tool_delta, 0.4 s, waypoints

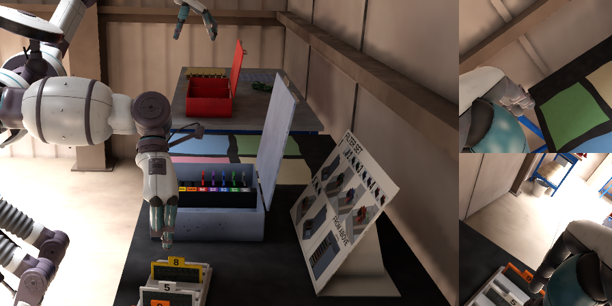R -113 512 923, 3 100 -4, 11 -4 -99, 2, tips 22 42 154, 24 74 155, 8 54 93. L -129 254 2050, 0 100 0, -100 0 -3, 119, tips 21 13 152, 30 -130 154, 6 -130 154. Base. Camera 1535, 1 34 94, 100 -3 0

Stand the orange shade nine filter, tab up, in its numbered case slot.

R486571508499498525499t500500500i500500500m500500500 L500500500 B500500500
